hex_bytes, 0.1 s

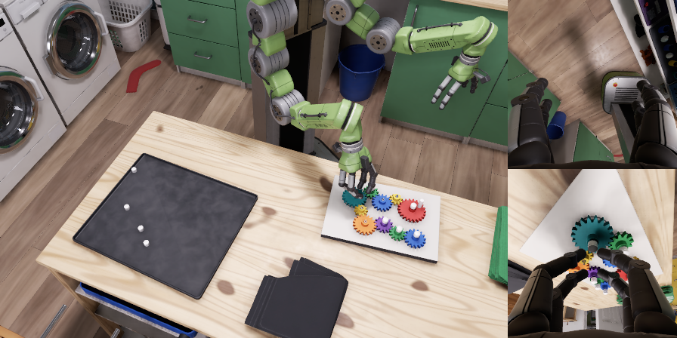R 274 1069 765, 22 92 -32, 82 0 57, 15, tips 18 -16 146, 18 15 146, -18 15 146, -18 -15 146. L 655 1051 1150, 0 100 0, -85 0 -52, 126, tips 18 74 147, 18 -74 147, -18 -74 147, -18 74 147. Base. Camera 1148, -3 78 62, 100 4 0

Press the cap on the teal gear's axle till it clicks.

800800800800800800ECA8008268038007E280B8007DA80680081E808800800800800800800000800800800800800800800800800800800800800800800
